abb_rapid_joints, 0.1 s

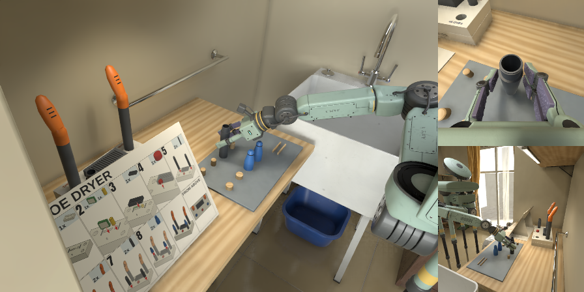R joints 80 109 -100 116 -86 23 12, 800 -93 883, 69 35 -64, 45 -89 0, 50. Torso joints 608. Base. Camera 269 591 1514, 50 -62 -61, -75 -66 6
MoveAbsJ [80.2,108.8,-100.1,115.5,-86.2,23.3,11.8], vmax, fine, tool0;
g_MoveTo 50.0;
Set_torso [608.1];
Set_base [0.0,0.0,0.0];

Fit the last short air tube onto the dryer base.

MoveAbsJ [80.3,108.9,-100.1,115.6,-86.3,23.3,11.8], vmax, fine, tool0;
g_MoveTo 10.0;
Set_base [0.1,-0.1,0.0];
